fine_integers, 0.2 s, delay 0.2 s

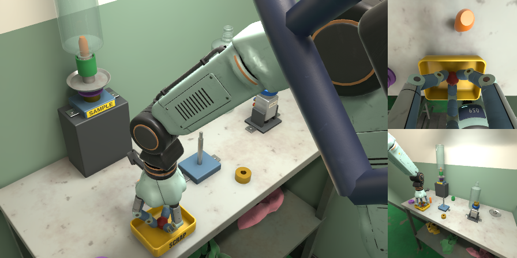R 390 45 27, 0 0 -100, -65 -76 0, 16, tips 0 -16 145, 14 8 145, -14 8 146. Base. Camera 31 428 705, 46 -62 -64, -79 -61 3
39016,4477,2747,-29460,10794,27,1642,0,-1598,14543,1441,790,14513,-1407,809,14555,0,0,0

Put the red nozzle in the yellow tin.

39047,4481,2312,-29454,10794,8,1741,0,-1820,14562,1614,853,14536,-1619,880,14573,-11,-18,0
